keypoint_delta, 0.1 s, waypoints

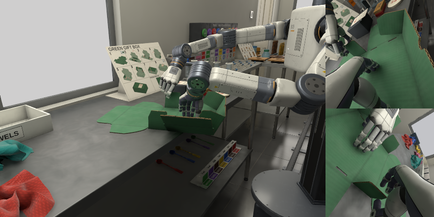R 23 297 1003, -27 96 7, -25 0 -97, 19, tips 16 21 106, 17 67 108, 6 43 74, -10 40 66, -21 39 59. L 114 334 824, -3 100 3, 10 3 -99, 96, tips 15 13 123, 21 -106 124, 5 -104 124, -13 -107 122, -28 -105 102. Base. Camera 348, -1 33 94, 100 2 0

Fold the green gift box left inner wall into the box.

R495509500498501494501501508t500505500i500493500m500500500r500500500l500500500 L498517502505496492505504492t501505498i500500501m497496502r500500500l500500500 B500500500
